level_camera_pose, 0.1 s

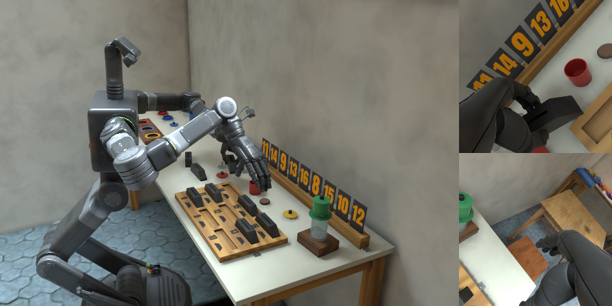R 66 560 1098, 0 100 1, 71 0 -70, 96, tips 15 -12 123, 21 106 124, 4 106 125, -13 107 122, -28 104 102. L 5 741 1625, 0 100 0, -99 0 -16, 27, tips 15 -25 124, 24 -67 125, 7 -67 125, -10 -43 56, -22 -42 51. Base. Camera 850, 0 40 92, 100 1 0
R516640525500600501571500430096t500500500i500500500m500500500r500500500l500500500 L501685656500600500401500484027t500500500i500500500m500500500r500500500l500500500 B500500500

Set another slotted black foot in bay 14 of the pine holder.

R516640525501600501572500430096 L502686642500600500405500469013t502482495i499509498m499508498
